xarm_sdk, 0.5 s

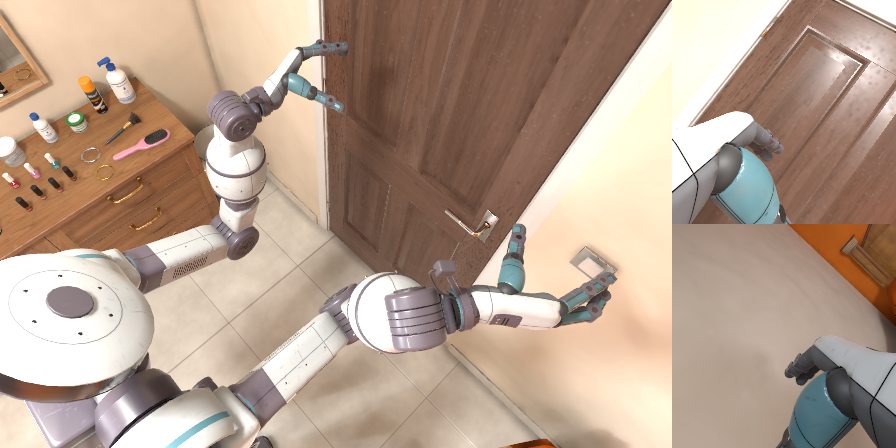R 689 -424 1565, 99 11 -10, 12 -99 5, 119, tips 21 -14 152, 30 130 154, 6 130 155. L 765 158 1488, 72 -66 -20, -69 -67 -28, 119, tips 21 13 152, 30 -130 154, 6 -130 154. Camera 229 -407 2215, 33 36 -87, 73 -68 0
right.set_servo_cartesian([689.5, -423.8, 1565.2, 155.7, -83.5, 31.0])
right.set_gripper_position(850)
right.move_thumb(21.3, -13.6, 151.9)
right.move_index(29.9, 129.6, 153.6)
right.move_middle(5.7, 130.3, 154.5)
left.set_servo_cartesian([764.7, 157.6, 1488.3, -125.3, -69.6, -98.9])
left.set_gripper_position(850)
left.move_thumb(21.4, 13.5, 151.9)
left.move_index(29.9, -129.6, 153.6)
left.move_middle(5.8, -130.1, 154.5)

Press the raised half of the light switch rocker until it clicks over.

right.set_servo_cartesian([693.8, -424.0, 1559.6, 156.3, -82.9, 30.2])
right.move_thumb(21.2, -13.5, 151.9)
left.set_servo_cartesian([767.9, 158.5, 1481.9, -127.4, -69.8, -96.9])
